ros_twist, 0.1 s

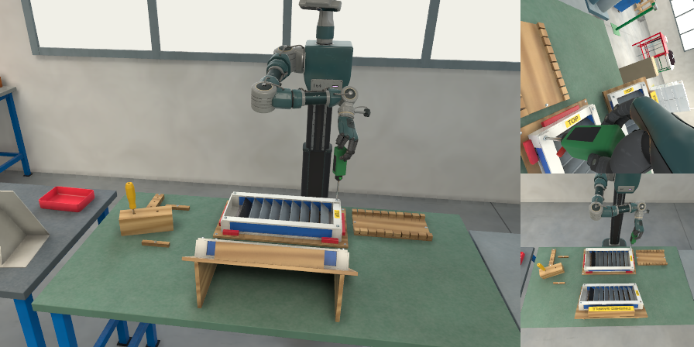R 450 83 259, 13 -36 -92, 90 43 -4, 35, tips 22 22 124, 23 73 125, 6 71 124, -10 42 56, -21 38 54. Base. Camera 2033 -22 926, -89 -11 -43, -13 99 0

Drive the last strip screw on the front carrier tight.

twist: {linear: {x: 0.000, y: 0.000, z: 0.000}, angular: {x: 0.00, y: 0.00, z: 0.00}}
gripper: {position: 0.020}
thumb: {thumb_x: 0.000, thumb_y: 0.000, thumb_z: 0.000}
index: {index_x: 0.000, index_y: 0.000, index_z: 0.000}
middle: {middle_x: 0.000, middle_y: 0.000, middle_z: 0.000}
ring: {ring_x: 0.000, ring_y: 0.000, ring_z: 0.000}
little: {little_x: 0.000, little_y: 0.000, little_z: 0.000}
cmd_vel: {linear: {x: 0.000, y: 0.000}, angular: {z: 0.00}}
